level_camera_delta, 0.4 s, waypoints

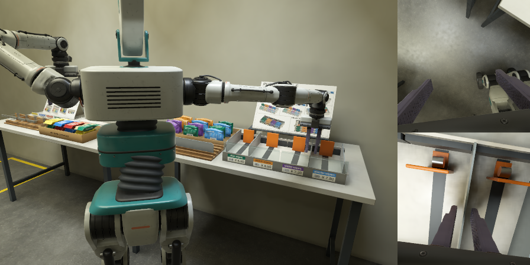R 547 447 1169, 0 100 0, 90 0 -43, 28. L -620 240 1214, 0 100 0, 98 0 20, 128. Base. Camera 531, 0 30 95, 100 -2 0

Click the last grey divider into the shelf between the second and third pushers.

R487440504500496500500 L500500500 B500500500
